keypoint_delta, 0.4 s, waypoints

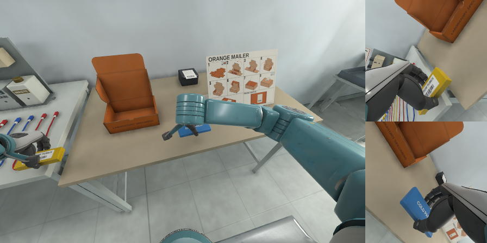R 41 394 341, 33 94 8, -26 1 97, 52, tips 15 12 124, 21 78 125, 4 79 125. L -467 393 211, -28 96 -8, 25 0 -97, 42, tips 16 -15 124, 21 -71 125, 4 -71 125. Base. Head -14 47. Camera 514, 0 73 68, 100 0 0

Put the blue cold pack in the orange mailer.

R500500500497499514504499486t503535492i499478495m500487497 L500500500497499514504499486t502468492i499519495m500511496 B544508500 E499500
